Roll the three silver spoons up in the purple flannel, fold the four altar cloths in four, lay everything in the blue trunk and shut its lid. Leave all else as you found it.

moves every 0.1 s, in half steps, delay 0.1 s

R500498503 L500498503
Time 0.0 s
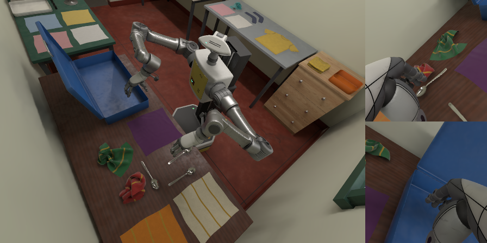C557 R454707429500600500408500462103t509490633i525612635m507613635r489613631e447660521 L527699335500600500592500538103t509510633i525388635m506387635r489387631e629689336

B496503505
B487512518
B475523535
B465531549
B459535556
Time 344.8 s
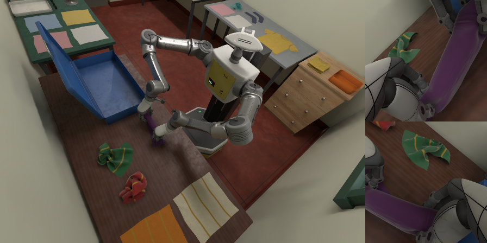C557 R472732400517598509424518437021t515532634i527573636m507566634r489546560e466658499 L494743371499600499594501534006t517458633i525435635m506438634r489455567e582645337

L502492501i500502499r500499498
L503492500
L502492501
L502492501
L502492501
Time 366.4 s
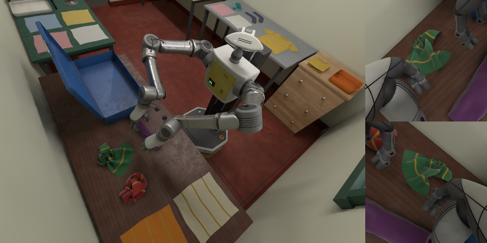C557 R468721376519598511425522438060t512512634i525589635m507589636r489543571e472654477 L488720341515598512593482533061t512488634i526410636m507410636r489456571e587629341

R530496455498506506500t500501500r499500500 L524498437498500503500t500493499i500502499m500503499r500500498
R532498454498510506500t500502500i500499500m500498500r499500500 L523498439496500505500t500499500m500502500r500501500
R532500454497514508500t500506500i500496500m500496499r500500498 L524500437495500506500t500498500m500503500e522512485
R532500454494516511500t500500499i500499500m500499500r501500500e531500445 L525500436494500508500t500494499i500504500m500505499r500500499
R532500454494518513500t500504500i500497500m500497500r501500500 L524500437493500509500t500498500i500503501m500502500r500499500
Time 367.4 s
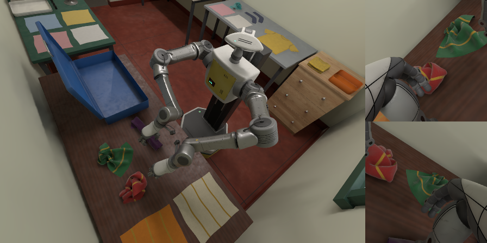C557 R483722350501600501407501464048t513519634i525584636m507583635r489543571e490656447 L500722306501600500594499533049t513482634i526416635m507416636r489456571e604636331

L506500489
R498496506499500502500
hold
hold
hold
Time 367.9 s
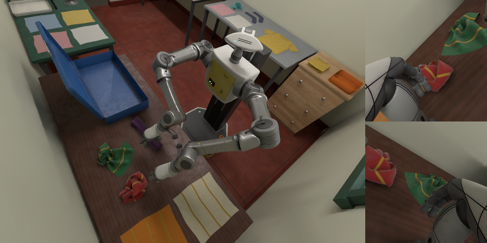C557 R484723349499600500406499466049t513518634i525584636m507583635r489543571e491657446 L500723304500600499594501533049t513482634i526416635m507416636r489456571e605636331

R502498501 B500504504
B499514514
B497528527
B496542540
B495552550
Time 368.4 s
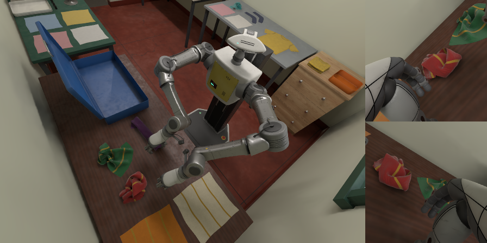C557 R500723333500600499409500459049t513518634i525584636m507583635r489543571e501657429 L519722290500600499592500540049t513482634i526416635m507416636r489456571e622636323

B494556554
B494555553
B494549548
B496539539
B498525525
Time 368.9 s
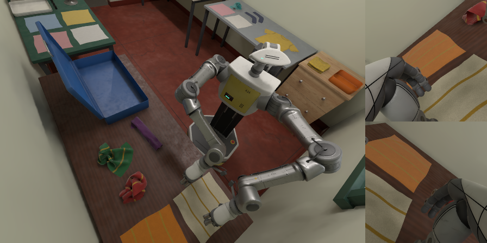C557 R547723295499600500417499444049t513518634i525584636m507583635r489543571e530657392 L574723256499600500583501556049t513482634i526416635m507416636r489456571e668636308

B499511511
hold
hold
hold
hold
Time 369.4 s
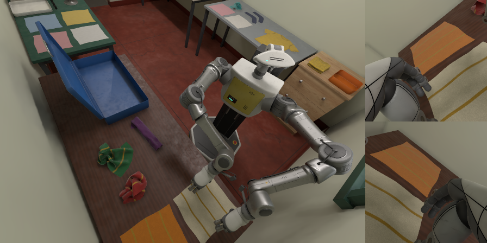C557 R551723293500600500418500442049t513518634i525584636m507583635r489543571e533657388 L579722254500600499582500557049t513482634i526416635m507416636r489456571e673636307

hold
hold
hold
hold
hold
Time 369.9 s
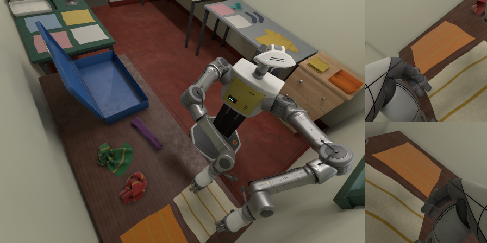C557 R551723292499600500418499442049t513518634i525584636m507583635r489543571e533657388 L579723254500600499582500557049t513482634i526416635m507416636r489456571e673636307

R500502503i500499500 L500502503i500501500
R499524504 L502524501
R496546505 L502546501500498500500t500499500m500501500
R496556505500498500500 L503556502
R496554505t500501500 L503554502
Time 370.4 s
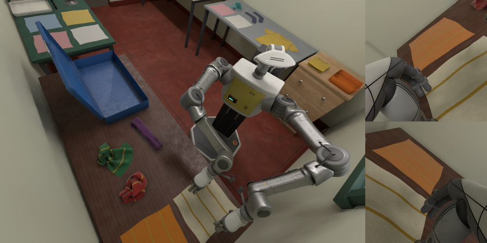C557 R551731292499600500419499442048t513518634i525583636m507583635r489543571e533662387 L580731253500600499582500558048t513482634i526417635m507417636r489456571e672641305

R499544504m500499500 L503544502499498502500
R499536504e508522493 L503534502
R499528504 L500528503e489522494
R499524504 L500526503
R500520503 L499520504
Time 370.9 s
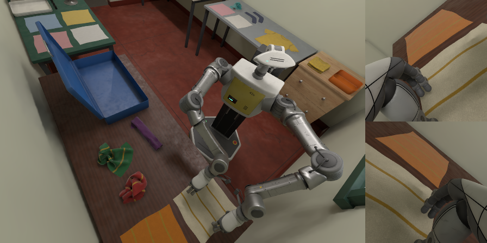C557 R551740293499600500419499442047t513519634i525583636m507582635r489543571e533667387 L580740253499600499581501558048t513481634i526417635m507417636r489456571e671647303

R500520503 L502520504
R500512503 L500512503
R500508503 L500508503
hold
hold
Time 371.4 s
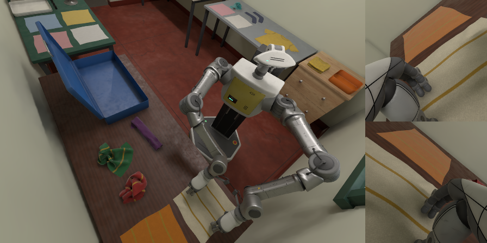C557 R551744293499600500419499442047t513519634i525583636m507582635r489543571e533669386 L580744253500600499581501558048t513481634i526417635m507417636r489456571e672650302

hold
hold
hold
R498496503 L499496504
L498496506
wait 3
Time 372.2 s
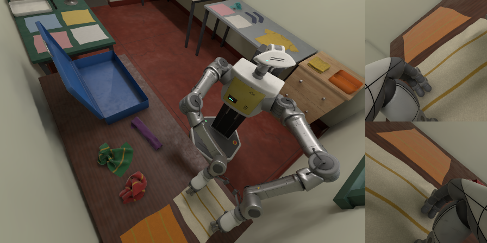C557 R551744293499600500419499442047t513519634i525583636m507582635r489543571e533669387 L580744253499600499581501558048t513481634i526417635m507417636r489456571e672650302

R500500503 L502500504
R500502503 L502504504
R499504504 L500506503
R499504504 L500506503
R500504503 L500508503
hold
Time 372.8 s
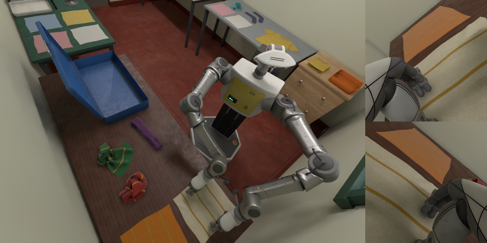C557 R551745293499600500419499442047t513519634i525583636m507582635r489543571e533670386 L580745254499600499581501558048t513482634i526417635m507417636r489456571e671651302

R499506502t500499500
Ri500499500 Lt500499500
hold
Rm500501500 L500506503
R500508503
hold
R500506503
hold
Rt500500501 Lt500498500
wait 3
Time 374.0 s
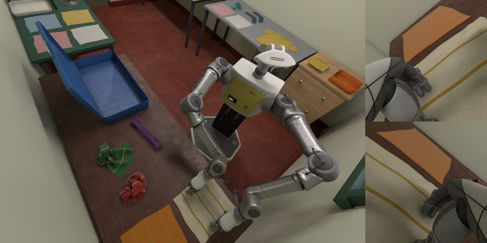C557 R551744293500600500419500442047t513519634i525582636m507583635r489543571e533670386 L580745254500600499581501558048t513482634i526417635m507417635r489456571e671651302

R502506504t500499500 L502506504
Rt500502500i500499500 Lm500501500
R503508505t500501500m500498500 L503508505t500493499i500504500m500504499r500500499
R503506505t500502500i500497500m500497500 L503506505t501486498i499507499m500507498r500500497
R503506505t500507499i500496500r500500499 L503506505t502478495i499511498m500510497
Rt501515497i499492499m500494499r500500497 L503506505t501481496i499510498m500509498r500500497
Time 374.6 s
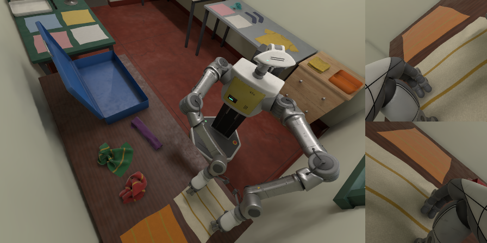C557 R551744293500600500419500442043t514522634i526581636m507581635r489543571e533670387 L580745254499600499581501558034t515473633i525421635m507423634r489456569e672652302

R503508505t502523495i499489498m500490498 L505506504t500489497i499508499m500507499r500500497
R505506507t501519495i499489498m500490497r500500497 L505506504t499496500i500505500m500505500r500500497
R500498503500500500500t500511497i499491498m500493498r500500497 L500498503500500500500t497516505i501494503m500494503r500500504
Rt499505499i500493499m500495499r500500497 Li501492503
Rt499503500i500495500m500496500r500500497 Li501491503r500500505
